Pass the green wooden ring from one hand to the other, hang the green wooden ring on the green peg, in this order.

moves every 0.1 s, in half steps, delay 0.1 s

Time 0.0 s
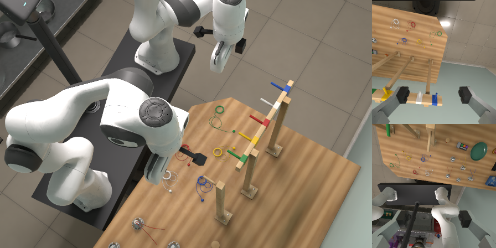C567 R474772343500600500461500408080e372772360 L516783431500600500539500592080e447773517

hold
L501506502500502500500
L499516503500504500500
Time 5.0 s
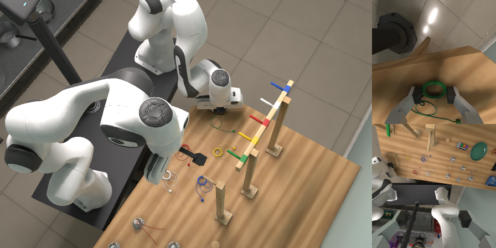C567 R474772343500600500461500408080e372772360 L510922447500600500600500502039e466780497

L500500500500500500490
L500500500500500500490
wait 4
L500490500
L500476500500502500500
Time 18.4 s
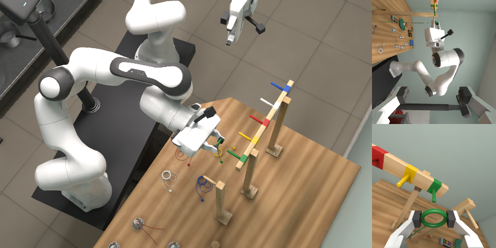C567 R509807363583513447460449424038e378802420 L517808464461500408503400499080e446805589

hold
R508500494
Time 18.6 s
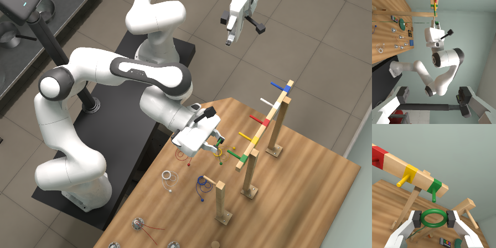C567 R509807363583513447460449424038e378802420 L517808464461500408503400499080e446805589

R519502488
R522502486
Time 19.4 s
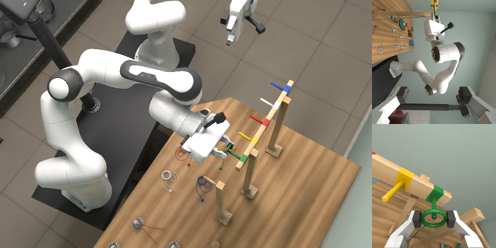C567 R518808358583513447460449424038e388802419 L517808464461500408503400499080e446805589

R519508488
R517510488
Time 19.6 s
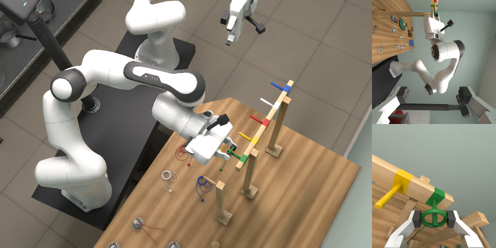C567 R519809357583514446460449424038e389802419 L518808464461500408503400499080e446805589

R514514492
R509510496
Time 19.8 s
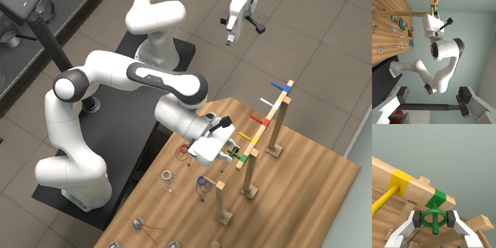C567 R522810355583514447460449424038e392804419 L517808464461500408503400499080e446805589

R502504499
hold
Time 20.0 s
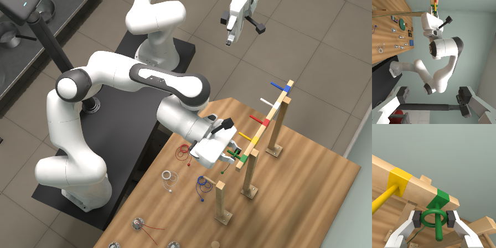C567 R522811355583513447460449424038e392804419 L517808464461500408503400499080e446805589

hold
hold
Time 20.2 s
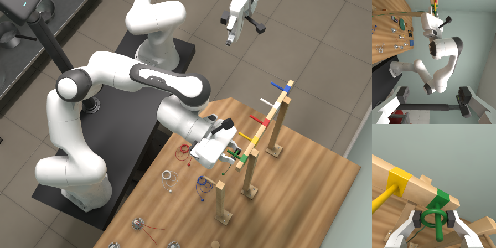C567 R522811355583513447460449424038e392804419 L517808464461500408503400499080e446805589

hold
hold
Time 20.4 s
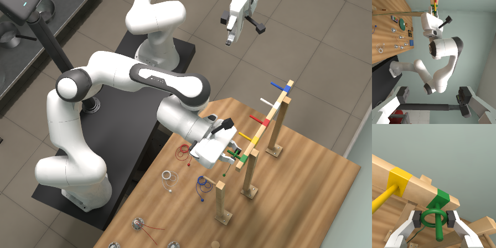C567 R522811355583513447460449424038e392804419 L518808464461500408503400499080e446805589

hold
hold
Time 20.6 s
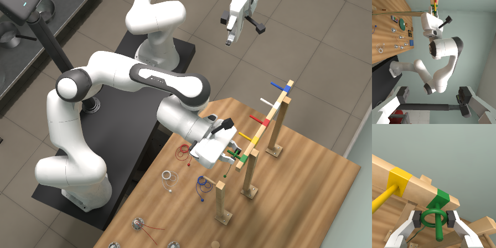C567 R522811355583513447460449424038e392804419 L518808464461500408503400499080e446805589

R500500500500500500540
R500500500500500500540
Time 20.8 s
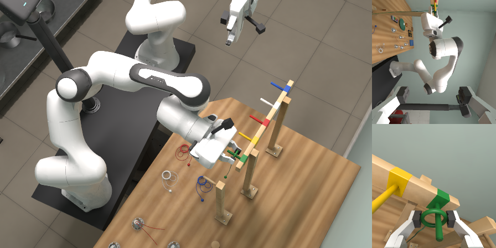C567 R522811355583513447460449424038e392804419 L517808464461500408503400499080e446805589

R500500500500500500540
R500500500500500500534
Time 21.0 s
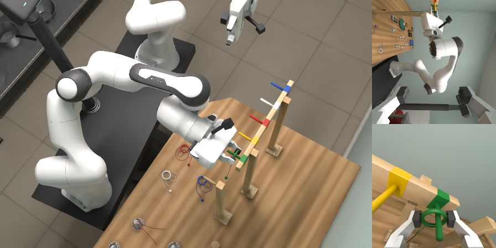C567 R522811355583513447460449424057e392804419 L517808464461500408503400499080e446805589

hold
hold
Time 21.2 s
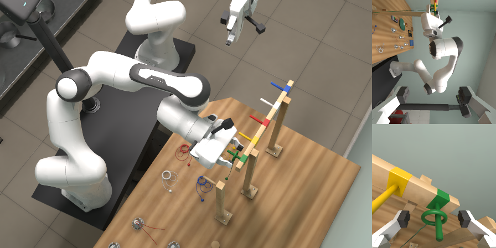C567 R522811355583513447460449424078e392804419 L517808464461500408503400499080e446805589

hold
R493498503
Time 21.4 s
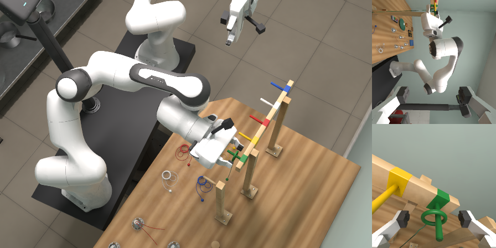C567 R522811355583513447460449424080e392804419 L517808464461500408503400499080e446805589

R484496509
R471494519
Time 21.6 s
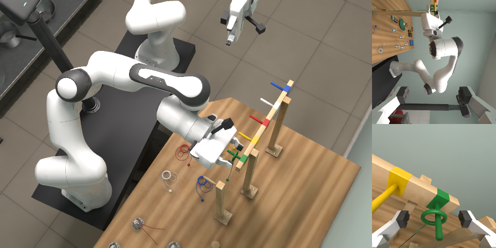C567 R522811355583514447460449424080e391804419 L518808464461500408503400499080e446805589

R459494526
R443492535
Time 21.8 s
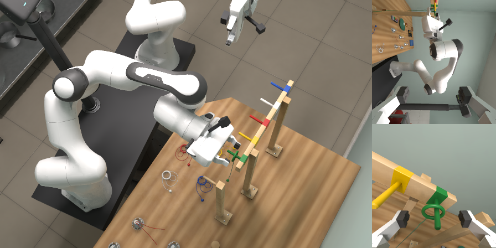C567 R518811358584514447460449424080e385803420 L518808464461500408503400499080e446805589

R433488542e427486497
R435488541e429484491
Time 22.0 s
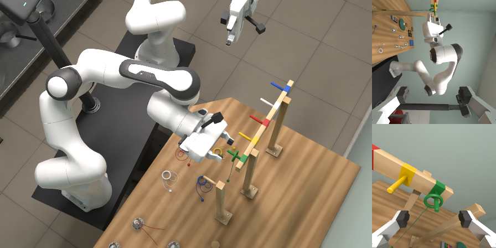C567 R511809362584513447460449424080e377802420 L518808464461500408503400499080e446805589

R443492535e442492492
R460492524e462498497
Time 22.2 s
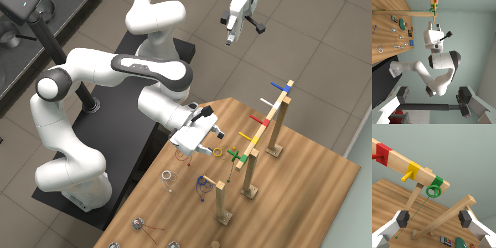C567 R504808366584514447460449424080e370801419 L517808464461500408503400499080e446805589

R476496515e480500498
R492498506e493500499
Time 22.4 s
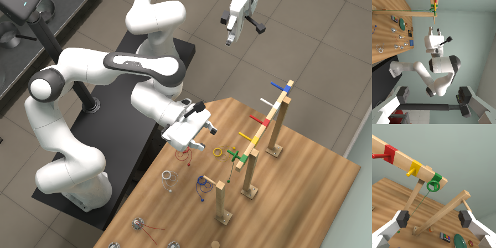C567 R500807369584513447460449424080e367801419 L517808464461500408503400499080e446805589

R497500503
hold
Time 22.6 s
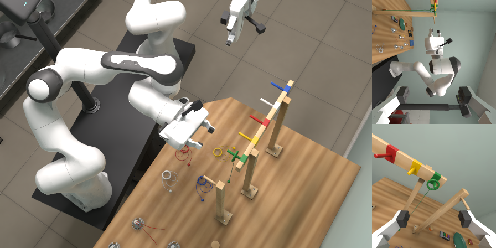C567 R499807369584513447460449424080e367801419 L517808464461500408503400499080e446805589

hold
hold
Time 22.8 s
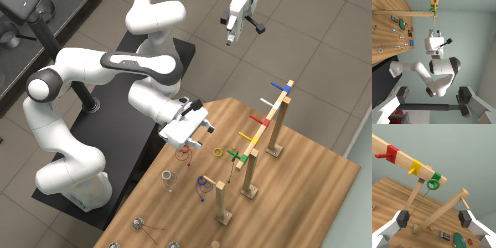C567 R499807369584513447460449424080e367801419 L517808464461500408503400499080e446805589

hold
hold
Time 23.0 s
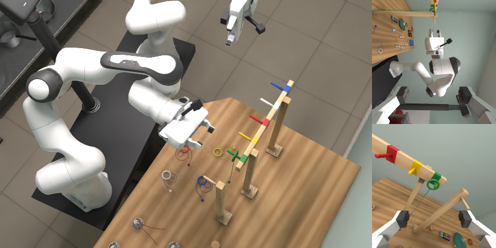C567 R499807369583513447460449424080e367801419 L517808464461500408503400499080e446805589

hold
hold
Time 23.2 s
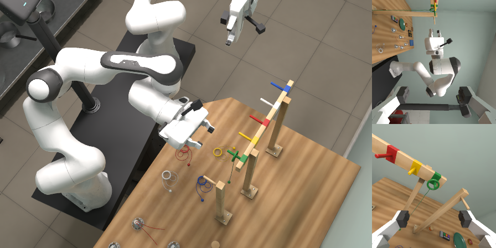C567 R499807369583513447460449424080e367801419 L517808464461500408503400499080e446805589

hold
hold
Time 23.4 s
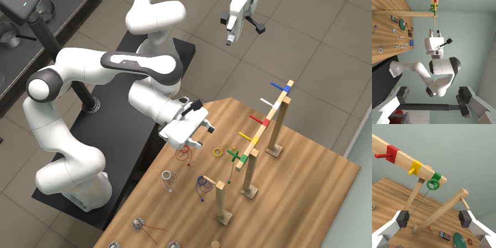C567 R499807369583513447460449424080e367801419 L517808464461500408503400499080e446805589

hold
hold
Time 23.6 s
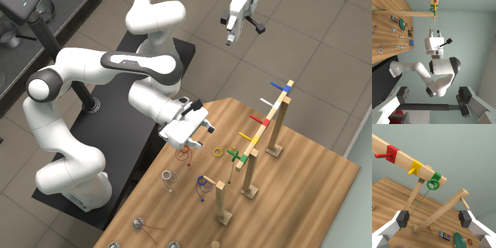C567 R499807369583513447460449424080e367801419 L517808464461500408503400499080e446805589

hold
hold
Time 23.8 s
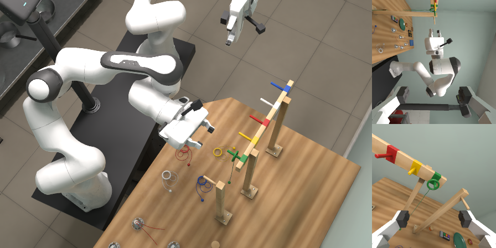C567 R499807369583513447460449424080e367801419 L517808464461500408503400499080e446805589

hold
hold
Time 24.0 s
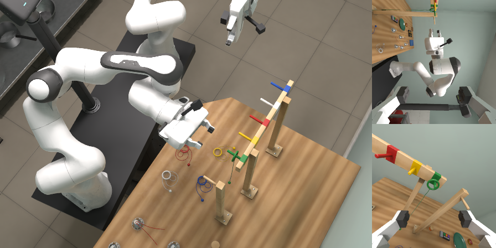C567 R499807369583513447460449424080e367801419 L517808464461500408503400499080e446805589

hold
hold
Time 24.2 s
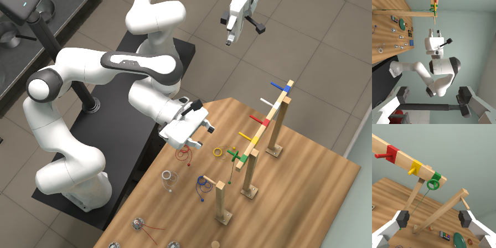C567 R499807369583513447460449424080e367801419 L517808464461500408503400499080e446805589

hold
hold
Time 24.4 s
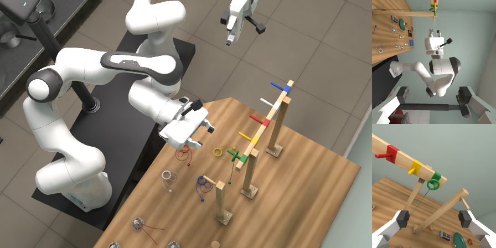C567 R499807369583513447460449424080e367801419 L517808464461500408503400499080e446805589

hold
hold
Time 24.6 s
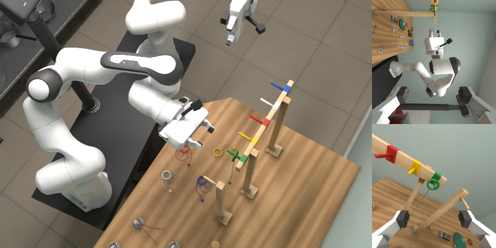C567 R499807369583513447460449424080e367801419 L517808464461500408503400499080e446805589

hold
hold
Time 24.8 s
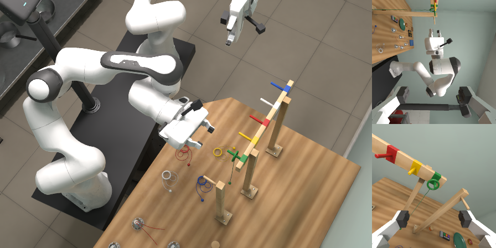C567 R499807369583513447460449424080e367801419 L517808464461500408503400499080e446805589

hold
hold
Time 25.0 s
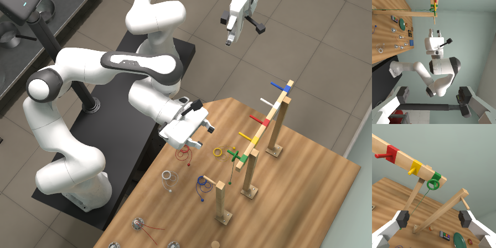C567 R499807369583513447460449424080e367801419 L517808464461500408503400499080e446805589

hold
hold
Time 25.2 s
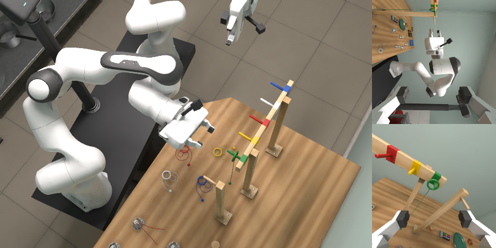C567 R499807369583513447460449424080e367801419 L517808464461500408503400499080e446805589

hold
hold
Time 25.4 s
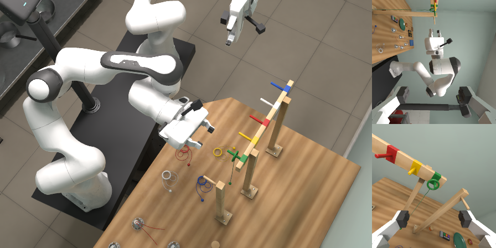C567 R499807369583513447460449424080e367801419 L517808464461500408503400499080e446805589

hold
hold
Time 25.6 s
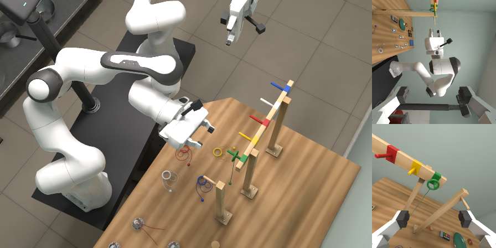C567 R499807369583513447460449424080e367801419 L517808464461500408503400499080e446805589

hold
hold
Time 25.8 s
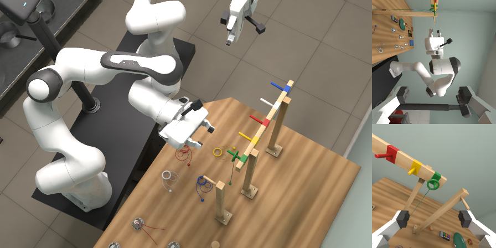C567 R499807369583513447460449424080e367801419 L517808464461500408503400499080e446805589

done
